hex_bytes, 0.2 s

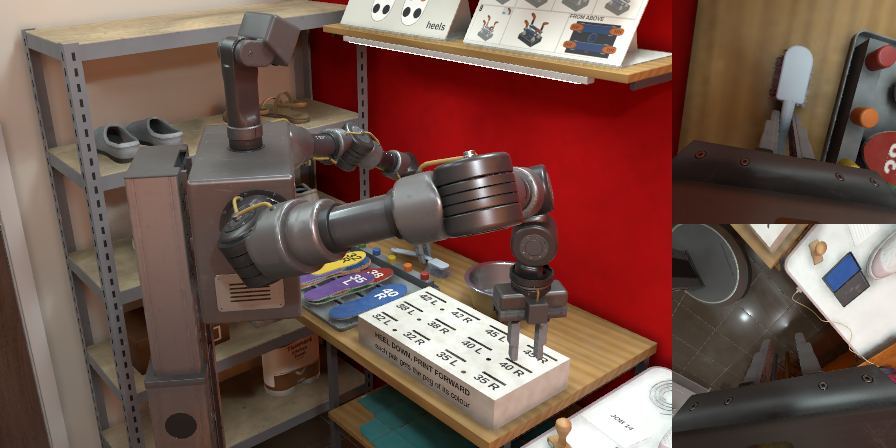R 295 697 1084, 0 100 0, 100 0 8, 32. L 229 956 1995, 20 94 -28, -81 0 -59, 14. Base. Camera 1722, -1 39 92, 100 4 0

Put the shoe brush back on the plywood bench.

800800800800800800B637F680981E800800800FFF800800800
